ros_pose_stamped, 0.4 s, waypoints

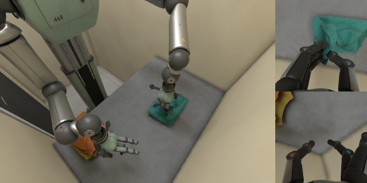R 547 -223 142, 34 0 -94, 60 77 22, 35, tips 0 -27 145, 23 103 129, 0 26 146, -23 102 129. L 567 126 141, 9 -4 -100, -12 99 -5, 0, tips 0 20 143, 23 7 143, 0 2 145, -23 7 143. Base. Camera 699 -227 785, -39 41 -82, 74 67 -2
right_pose: {position: {x: 0.5469, y: -0.2228, z: 0.1420}, orientation: {x: 0.334, y: 0.926, z: 0.058, w: 0.165}}
right_gripper: {position: 0.0350}
right_thumb: {thumb_x: 0.0000, thumb_y: -0.0270, thumb_z: 0.1448}
right_index: {index_x: 0.0230, index_y: 0.1025, index_z: 0.1290}
right_middle: {middle_x: 0.0000, middle_y: 0.0257, middle_z: 0.1463}
right_ring: {ring_x: -0.0230, ring_y: 0.1022, ring_z: 0.1290}
left_pose: {position: {x: 0.5671, y: 0.1265, z: 0.1409}, orientation: {x: -0.063, y: 0.997, z: -0.024, w: 0.043}}
left_gripper: {position: 0.0002}
left_thumb: {thumb_x: 0.0000, thumb_y: 0.0201, thumb_z: 0.1428}
left_index: {index_x: 0.0230, index_y: 0.0071, index_z: 0.1431}
left_middle: {middle_x: 0.0000, middle_y: 0.0021, middle_z: 0.1454}
left_ring: {ring_x: -0.0230, ring_y: 0.0074, ring_z: 0.1428}
base: {forward: 0.0000, left: 0.0000, turn_left: 0.000}

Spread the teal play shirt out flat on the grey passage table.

right_pose: {position: {x: 0.5465, y: -0.2226, z: 0.1423}, orientation: {x: 0.334, y: 0.926, z: 0.058, w: 0.165}}
right_gripper: {position: 0.0352}
right_thumb: {thumb_x: 0.0000, thumb_y: -0.0269, thumb_z: 0.1453}
right_index: {index_x: 0.0230, index_y: 0.1028, index_z: 0.1288}
right_middle: {middle_x: 0.0000, middle_y: 0.0262, middle_z: 0.1467}
right_ring: {ring_x: -0.0230, ring_y: 0.1023, ring_z: 0.1289}
left_pose: {position: {x: 0.5620, y: 0.1721, z: 0.1292}, orientation: {x: -0.066, y: 0.992, z: -0.100, w: 0.038}}
left_gripper: {position: 0.0000}
left_thumb: {thumb_x: 0.0000, thumb_y: 0.0139, thumb_z: 0.1407}
left_index: {index_x: 0.0230, index_y: 0.0073, index_z: 0.1430}
left_middle: {middle_x: 0.0000, middle_y: 0.0075, middle_z: 0.1428}
left_ring: {ring_x: -0.0230, ring_y: 0.0077, ring_z: 0.1426}
base: {forward: 0.0003, left: -0.0002, turn_left: 0.000}
